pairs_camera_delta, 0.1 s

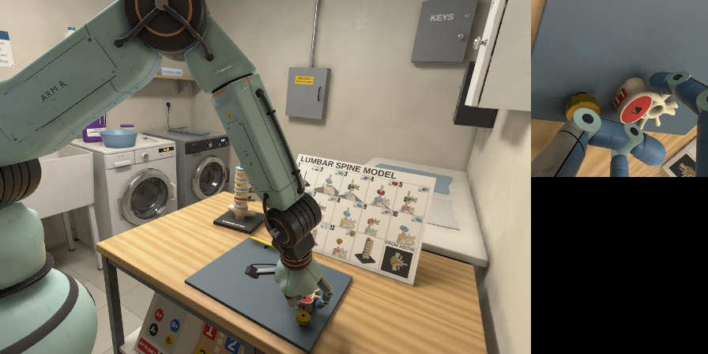R 76 276 615, 12 82 56, 53 -53 67, 55, tips 0 29 102, 34 20 147, -34 20 147. Base. Camera 1314, 6 -95 -30

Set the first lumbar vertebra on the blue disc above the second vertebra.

position x=+0 y=+1 z=+0 rotation rx=+0.0 ry=+0.1 rz=-0.1 grip=+1 thumb thumb_x=+0 thumb_y=+0 thumb_z=+0 index index_x=+0 index_y=+0 index_z=+0 middle middle_x=+0 middle_y=+0 middle_z=+0 | base forward=+0 left=+0 turn_left=+0.0
